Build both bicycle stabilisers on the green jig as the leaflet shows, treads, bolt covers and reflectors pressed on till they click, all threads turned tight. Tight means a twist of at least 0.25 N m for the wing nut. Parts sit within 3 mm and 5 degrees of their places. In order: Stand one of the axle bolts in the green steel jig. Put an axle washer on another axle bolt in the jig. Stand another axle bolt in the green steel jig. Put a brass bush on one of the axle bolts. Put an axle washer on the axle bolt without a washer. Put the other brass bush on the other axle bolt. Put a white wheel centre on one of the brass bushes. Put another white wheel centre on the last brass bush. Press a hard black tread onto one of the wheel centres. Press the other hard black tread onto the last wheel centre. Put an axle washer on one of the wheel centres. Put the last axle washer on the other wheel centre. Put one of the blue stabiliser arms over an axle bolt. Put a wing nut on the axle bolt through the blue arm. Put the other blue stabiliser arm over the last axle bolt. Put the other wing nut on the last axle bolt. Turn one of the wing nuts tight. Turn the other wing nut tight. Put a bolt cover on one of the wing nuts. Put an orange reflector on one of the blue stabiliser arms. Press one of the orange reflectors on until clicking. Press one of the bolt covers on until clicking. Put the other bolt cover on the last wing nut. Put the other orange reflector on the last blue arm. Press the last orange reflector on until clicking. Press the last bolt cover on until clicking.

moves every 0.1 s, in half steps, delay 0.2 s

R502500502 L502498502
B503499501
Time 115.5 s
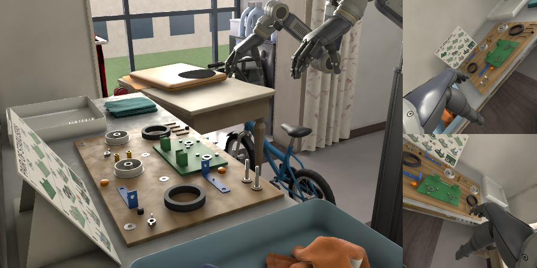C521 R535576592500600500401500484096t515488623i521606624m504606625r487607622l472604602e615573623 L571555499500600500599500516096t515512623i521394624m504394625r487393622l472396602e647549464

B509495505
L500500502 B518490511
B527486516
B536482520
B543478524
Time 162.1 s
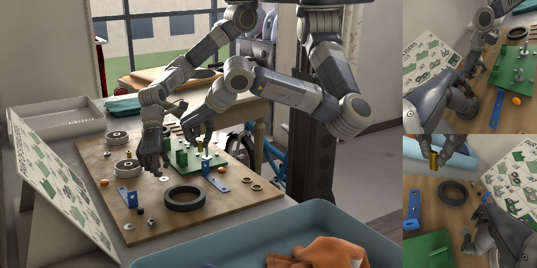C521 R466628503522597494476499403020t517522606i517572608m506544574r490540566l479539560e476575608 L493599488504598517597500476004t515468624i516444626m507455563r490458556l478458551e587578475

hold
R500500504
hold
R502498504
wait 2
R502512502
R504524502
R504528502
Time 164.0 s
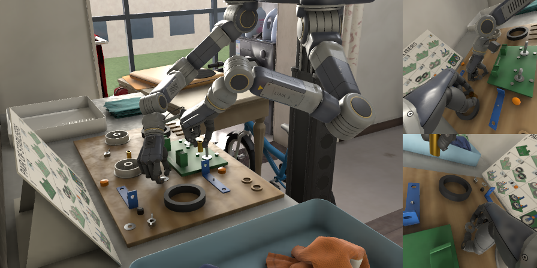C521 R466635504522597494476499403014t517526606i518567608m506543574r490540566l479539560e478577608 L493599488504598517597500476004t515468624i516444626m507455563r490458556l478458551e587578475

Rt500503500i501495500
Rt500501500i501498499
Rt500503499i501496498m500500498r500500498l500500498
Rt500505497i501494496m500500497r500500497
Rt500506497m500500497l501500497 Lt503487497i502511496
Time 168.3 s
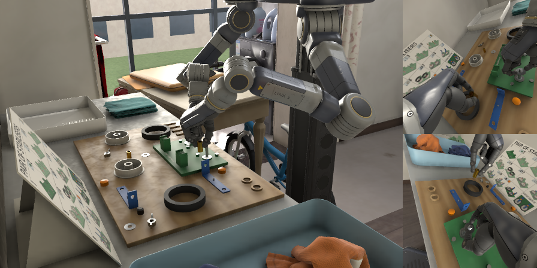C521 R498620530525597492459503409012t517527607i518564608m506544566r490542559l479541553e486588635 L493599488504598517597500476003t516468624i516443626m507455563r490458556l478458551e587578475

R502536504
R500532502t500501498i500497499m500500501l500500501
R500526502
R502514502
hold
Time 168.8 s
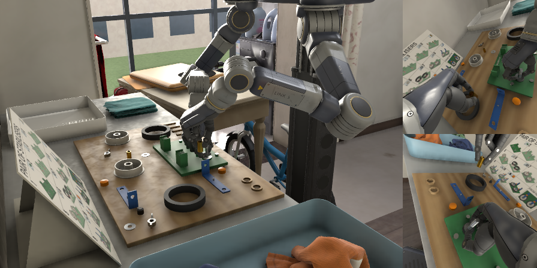C521 R498629530525597492459503409012t517527606i518564608m506544567r490542559l479541554e488590636 L493599488504598517597500476003t516468624i516443626m507455563r490458556l478458551e587578475

hold
hold
Rt500501500i500498500
R500496502t500500501i500499500
Rt500498500i500502500
R500494502t500497499i500503499
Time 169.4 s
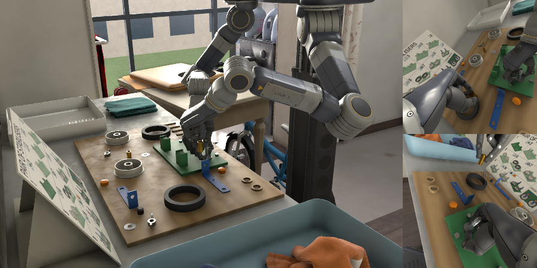C521 R498630530525597492459503409012t517527606i517564609m506544567r490542559l478541554e489591637 L493599488504598517597500476003t516468624i516443626m507455563r490458556l478458551e587578475

R502478502t499495500i499506500
R502462502t499498500i499506499m500499503r500500502l500499502 L502498506
R502448502m500499505l501498503 L504498524
R498444502i500501499m500500505e472478490 L506498546
R480450506m500500504r500500502l501499503 L511500574
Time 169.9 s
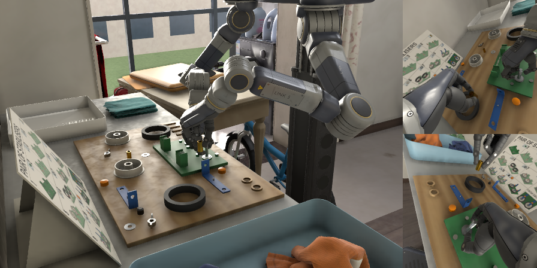C521 R498624531525597492459503409019t517523606i517570608m506544569r490542560l478540555e488590636 L493599489504598517597500476003t516468624i516443626m507455563r490458556l478458551e587578475

R458460510500498502500l500500502 L513500598e498518514
R424472517m500500502r500500502 L515504612
R394484519500500504500r500500502l500500501 L515506612
R378494521500500506500l500500501 L513512602
R376500523500500506500t500499500r500499501e476468516 L513516588
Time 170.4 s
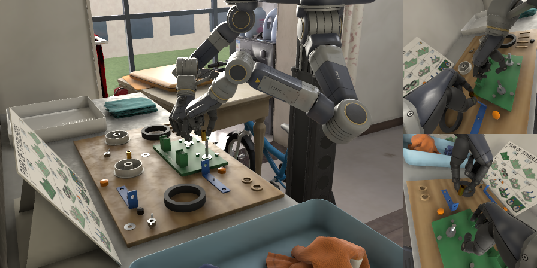C521 R485613533524597492460503408018t517524606i517570607m506543574r490542563l479539558e480583636 L496600513504598517597500476003t516468624i516443626m507455563r490458556l478458551e587583479

R376504523500500506500r500499501 L510516562
R378508523500500506500 L506514538
R382514521500500506500r500499501 L504512520
R392518519500500506500 L502510508
R418520515 L502506502
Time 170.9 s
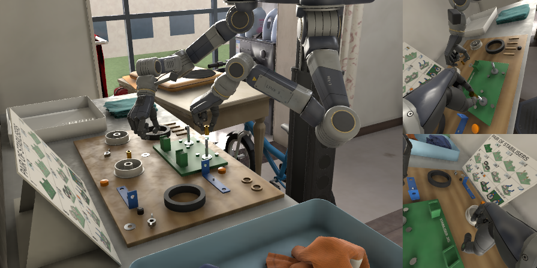C521 R448615539518598493460501408019t517523606i517570607m506544574r490541565l478539559e474575639 L498604531504598517597500476003t516468624i516443626m507455563r490458556l478458551e584589485

R446518510500500504500e490488488 L502504502t500488496
R472514506
R488510504
R496506502
R500504500
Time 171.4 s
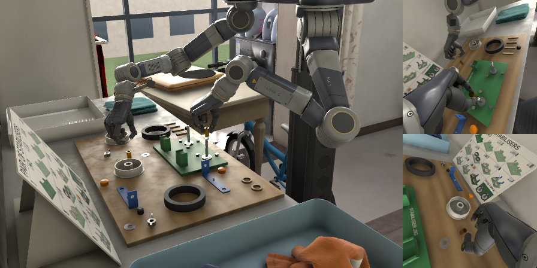C521 R433619541516598493460500408019t517523606i517570607m506544574r490540566l478539559e472573637 L498605531504598517597500476003t514468624i516443626m507455563r490458556l478458551e584590486

hold
hold
hold
Lt503488497
hold
R504498500
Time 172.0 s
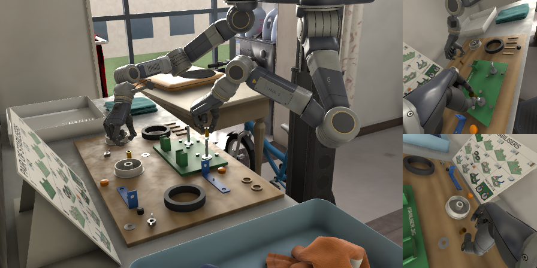C521 R433620541516598493460500408019t517523606i517570607m506544574r490540566l478539559e472573637 L498605531504598517597500476003t514468624i516443626m507455563r490458556l478458551e584590486

hold
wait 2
Rt501500502i500501503
Rt501495509i498508511
Rt502483517i497521517
Rt499471515i499528513
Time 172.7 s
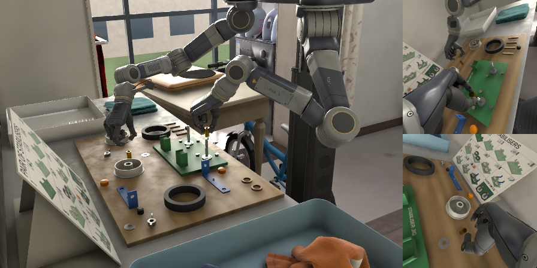C521 R434620541516598493460500408020t517523607i517571609m506544574r490540566l478539559e472573637 L498605531504598517597500476003t515468624i516443626m507455563r490458556l478458551e584590486

Rt500471508i501522506
Rt498482501i501514499
Rt498492499
Rt498497499
hold
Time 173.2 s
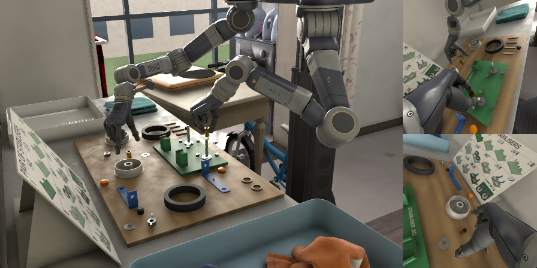C521 R433620541516598493460500408069t516489623i515602625m506544574r490540566l478539559e472573637 L498605531504598517597500476003t515468624i516443626m507455563r490458556l478458551e584590486

hold
hold
R502500502t500509501i500497500 L500500500500500504500
R502502500t500517501i500489500 L500502498500500506500
R502502500t500516501 L500506498
R502502500t500513500 L502508500
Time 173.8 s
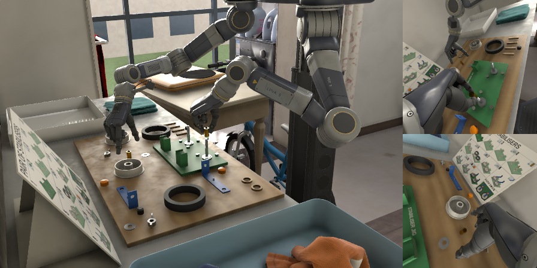C521 R433620541516598493460500408059t515496624i515596627m506544574r490540566l478539559e472573637 L498605531502599517597502476003t515468624i516443626m507455563r490458556l478458551e586590487

R502502502t500514500i500492499 L502510502
R502502502t500514500i500488500 L502510502
R502502502500502500500t500513500i500487500 L502518500e510500502
R502502500t500510500i500488500 L502528500
R502502500t500508500i500489500 L502532500
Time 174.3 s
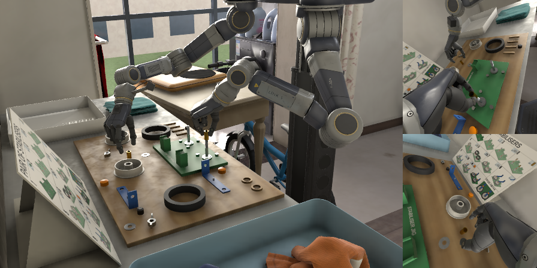C521 R433621541516598493460500408032t515516624i515581625m506544574r490540566l478539559e473573636 L498608531502599517597502476003t515468624i516443626m507455563r490458556l478458551e587591488

R502502500t500499500i500497500 L502532502
R502502502t501505499i501492499m500500497r500500498l501501498 L502534502
R502502502t500499500i500499500m499500500r500500501l501500500 L502534500
R502502500t500503499i500495499m500500499r499500500 L502530500
R502502500t499500500i499500500m500500502r500500501 L502524502
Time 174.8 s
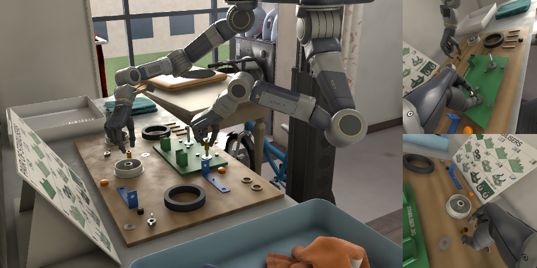C521 R434622541516598493459500409017t516524624i516569625m506544573r490540565l479539558e473574636 L498617530502599517597502476003t515468624i516443626m507455563r490458556l478458551e591593491

Rt500502500i500498500m500500501 L502514502
R502502502t500505499i500495499m500500499r500500498l500501499
Rt500501501i500500501m500500501r500500501l500500501
R502502500t500502500i500498500m500501500r500500501l500500501
R502504500t500498501i500503501m500500501l500500501
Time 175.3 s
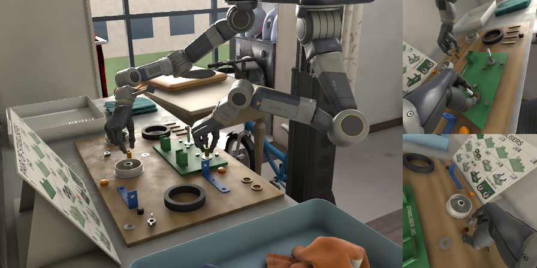C521 R434623541516598493459500409012t515527623i516565625m506543573r490540565l479539559e473574636 L498622530502599517597502476003t515468624i516443626m507455563r490458556l478458551e594594493

R502506500
R502514502 L502500500
R502520502
R502514500
hold
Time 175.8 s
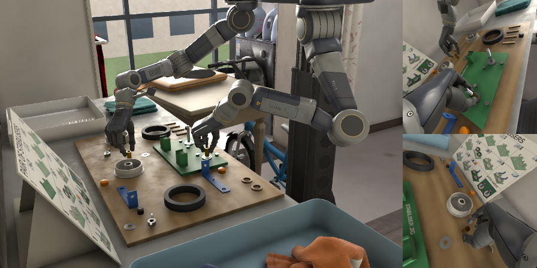C521 R434626541516598493459500409015t515526624i516568626m506543574r490540566l479539560e474575636 L498622530502599517597502476003t515468624i516443626m507455563r490458556l478458551e594593493

hold
hold
R502498502t500505500i500494500 Lt502493498i501506498
Lt500501500i500501500
Rt500505500i500494500 Lt500502500i500499500
Rt500504500i500494500 Lt500503500i500497500
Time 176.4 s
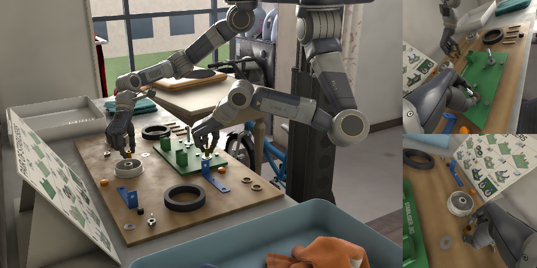C521 R434627540516598493459500409014t515527624i516567626m506543574r490540566l479539560e474576635 L498622530502599517597502476004t515468624i516443626m507455563r490458556l478458551e594593493

Rt499504500i500494500 Lt500503500i500496500
Rt499504500i500494500 Lt500507500i499490500m500500502r500501502l500501501
Rt500502499i500496499 Lt500510500i499486500m500499504r500503503l501503503
Rt501506498i501493497m500500499r500500498l500500499 Lt500507500m500500505r500502506l500502503
Rt502511496i502489495m500500497r500500497l501500497 Lm500502508r500501504l501502505
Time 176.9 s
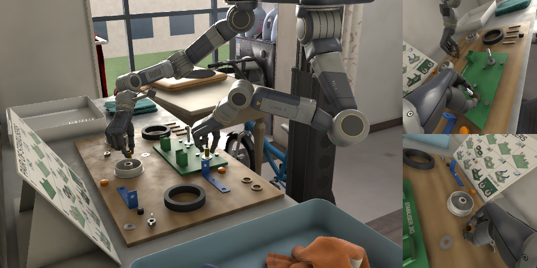C521 R434627541516598493459500409004t515532625i516559626m506543574r490540566l479539560e474576636 L498622530502599517597502476011t515473625i516438626m507455563r490458556l478458551e594593493

Rt502512496i502489496 Lm500502507r500500503
Rt502512496m500500497r500500497 Lr500500502l501501504
Rm500500497r500500497l501500497 Lr500500502l500500502
Rt502511497m500500497 L502488502r500500502l500500502
Ri502488496m500500497r500500497 L502470502r500500502
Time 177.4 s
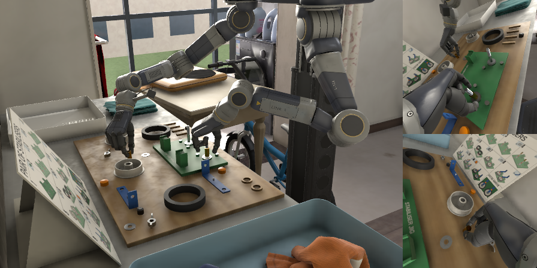C521 R434627541516598493459500409002t515533624i516558626m506544571r490540563l479539557e474576636 L498622530502599517597502476023t515480625i515426626m507457573r490460563l479461558e594593493

R504486502m500500497r500500497l500500498 L500444500m500500501r500500502
R510466504 L498420500
R530448514m500500497r500501497l500501498 L492402498e438472452
R560438528e504494546 L482390496e418452439
R586436535m500500497l500501499e514500558 L470384496e404436437
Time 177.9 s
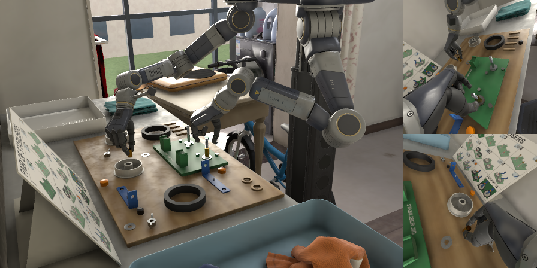C521 R435624541516598493459500409003t515533624i516557626m506544567r491540559l479539553e474575637 L497611530502599517597502476023t515480625i515426626m507457574r490460565l479461559e588592489

R598444541e524508556 L458386494e400424445
R606454545i501489496m500501498r499501499l500501499e530514552 L442396488e400420457
R608460545e534516548 L424410485e404420473
R606470545e536518542 L408432483500500498500e410428489
R600478543502498498500e538518536 L394458479e420440505
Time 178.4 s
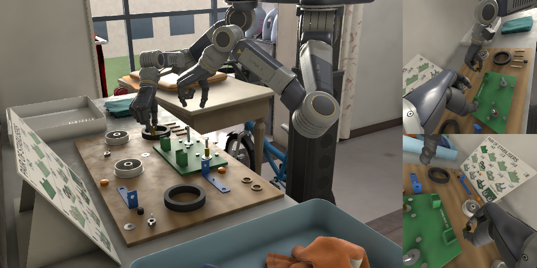C521 R457609550515599493459499409003t515533624i516557625m506544563r490541557l479541552e479577651 L487581528502599517597502476023t515480625i515426626m507457574r490460566l479461559e563574474

R584488535r500502499l500501500e534516528 L388490479e432462517
R560498524e526512520 L390524477500498500500e444482524
R538506514 L400556477e456500528
R520508508 L414580479e468514530
R510508504 L430600483e480526530
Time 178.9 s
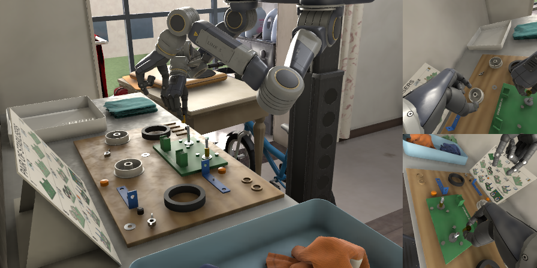C521 R481604561516599493460500409003t515533624i516557625m506545563r490543556l478542551e490582661 L456574522504598517597500476023t515480625i515426626m507457574r490460566l479461559e540560477

L446612486
R504502500 L462618488
L476622490498500500500
L486610494
L496586496e504526518
